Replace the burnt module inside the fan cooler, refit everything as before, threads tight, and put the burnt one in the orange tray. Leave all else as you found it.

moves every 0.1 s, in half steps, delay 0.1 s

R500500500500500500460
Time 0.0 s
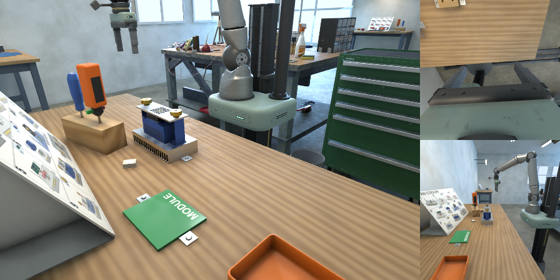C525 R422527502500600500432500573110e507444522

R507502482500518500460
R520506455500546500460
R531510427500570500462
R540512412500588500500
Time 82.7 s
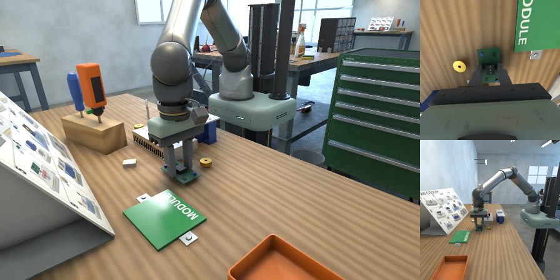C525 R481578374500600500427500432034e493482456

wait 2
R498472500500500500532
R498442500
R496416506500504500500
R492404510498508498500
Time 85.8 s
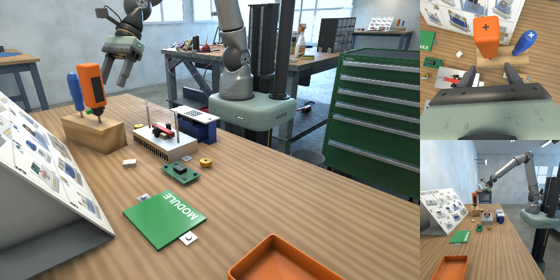C525 R431539425469582452416500554066e503446510

hold
R487508479500504500500
R474516461500508500500
R470516455
R472506459500502500500
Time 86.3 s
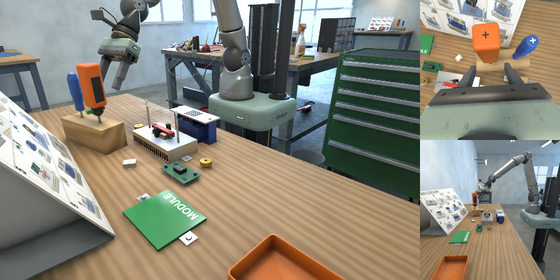C525 R428541421468582453417500556066e500448506

R474500463
R477500467
R489500481
hold
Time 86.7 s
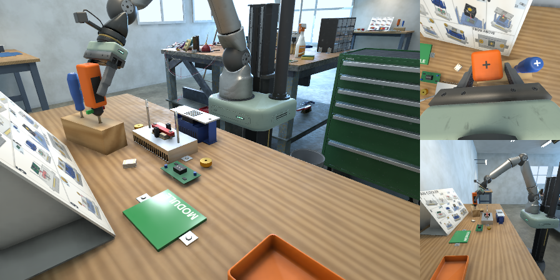C525 R422542412468582453418500557066e495451499

hold
R500500500500500500460
R500500500500500500460
R500500500500500500460
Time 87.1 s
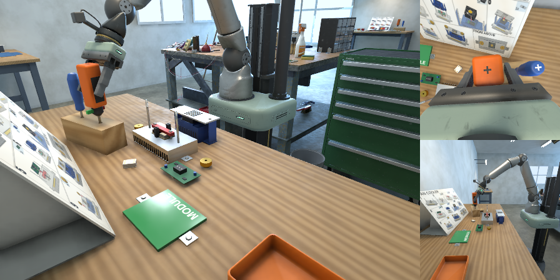C525 R421542411468582453418500557042e494452498

R500500502500500500490
R500500500500502500490
R500500500500502500490
hold
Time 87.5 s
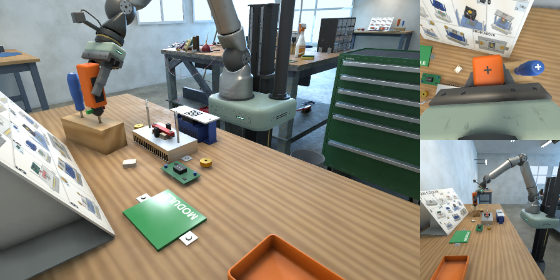C525 R421542411467582453418500558042e494452498

hold
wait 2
R500468500
R500436500
R500416502
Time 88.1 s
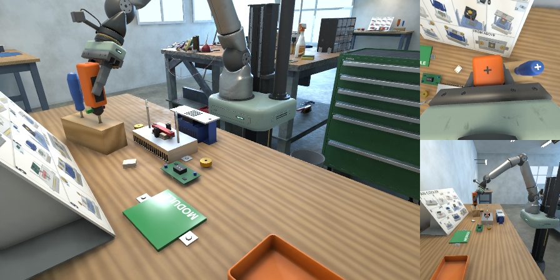C525 R421540411467582453418500558042e495451499

R500414500
R504420500
R512436501
R526464503500504502500
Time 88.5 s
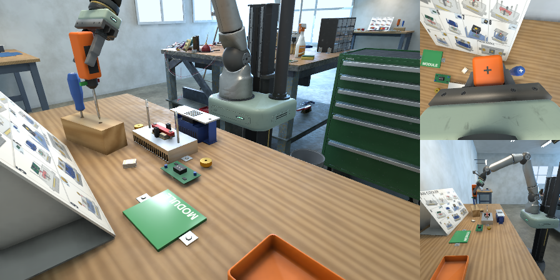C525 R422522412467582453418500557042e500448503

R546488506500508500500
R576506507500514500500
R596520510500518500500
R608526513500518500500
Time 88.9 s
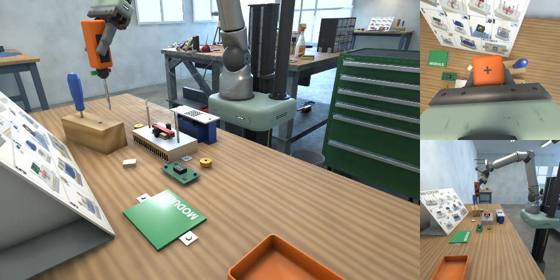C525 R432518413464582455422500563042e508446507

R601524515500518500500
R580518510500514500500
R554512506500510500500
R526508503
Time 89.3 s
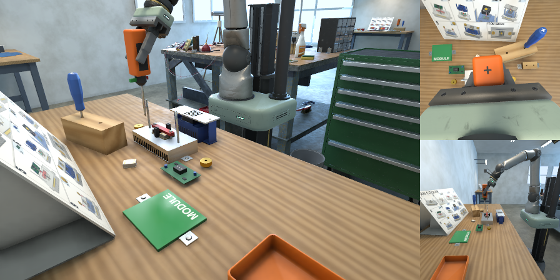C525 R453523415458581460430499572042e518443513

hold
R500498500
hold
R500498500
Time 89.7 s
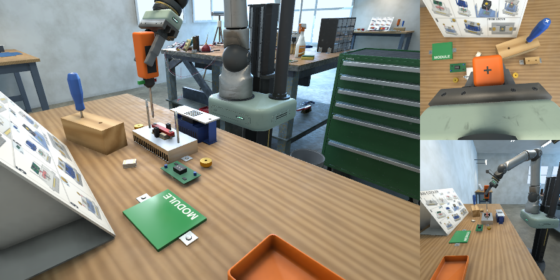C525 R457524415457582461432500573042e519443514

R500508502498500500500
R504518506496500502500
R504520506
R502516502
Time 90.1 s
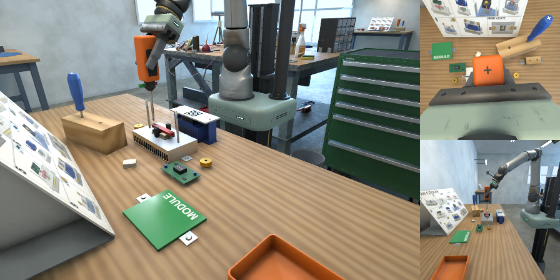C525 R457527416457581460432500573042e519443514

R500516500
R500516500
R500516500
hold
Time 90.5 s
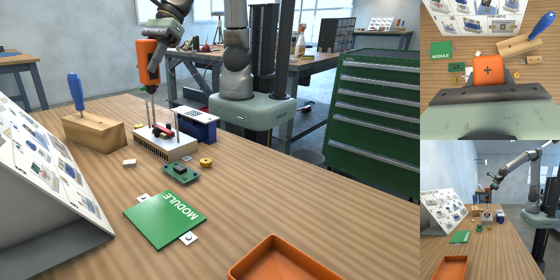C525 R457529416457581459432500573042e519443513

hold
hold
hold
hold
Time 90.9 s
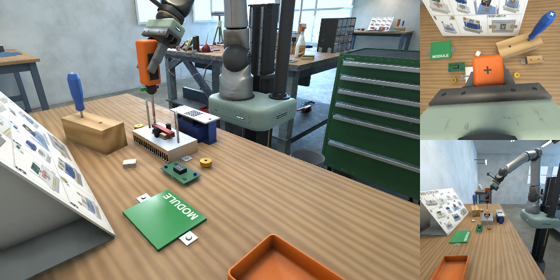C525 R457529416457580459432500573042e519443513

hold
hold
hold
hold
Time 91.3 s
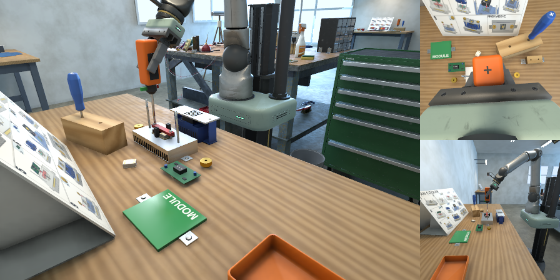C525 R457529416457580459432500573042e519443514

hold
R498514500
hold
R498514500
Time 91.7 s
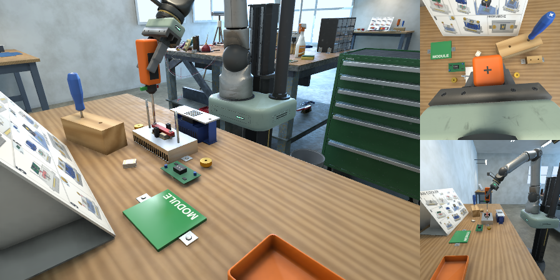C525 R457529416457580459432500573042e519443514

hold
R498514498
hold
R498514500
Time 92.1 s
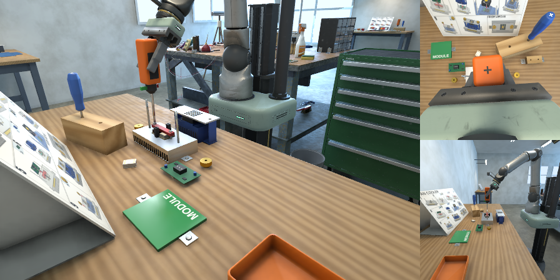C525 R457528416457580459432500573042e519443514

R498514500
hold
hold
R498514500
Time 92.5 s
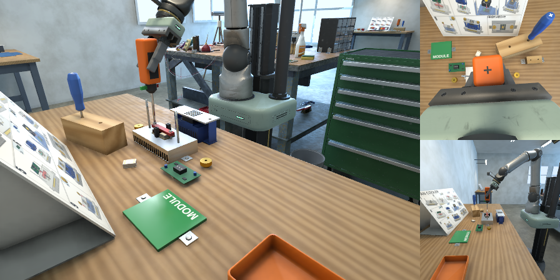C525 R457528416457580459432500573042e519443514

hold
hold
hold
hold
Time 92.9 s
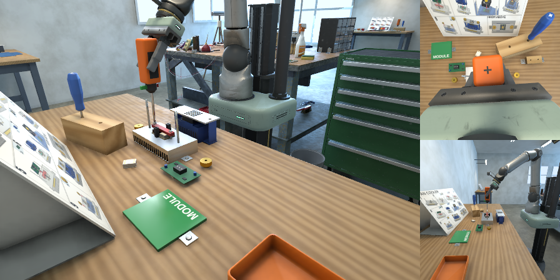C525 R457528416457580459432501573042e519443514

R498514500
hold
hold
hold
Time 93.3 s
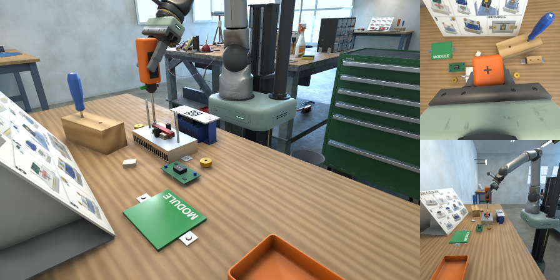C525 R457528416457580459432501573042e519443514

hold
hold
R498508500
R498500500
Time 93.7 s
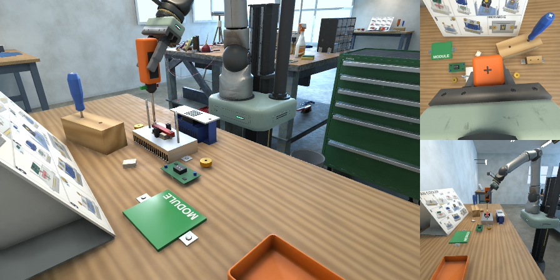C525 R457528416457580459432501573042e519443514

R500488500
R502476498
R506472494
R513476485
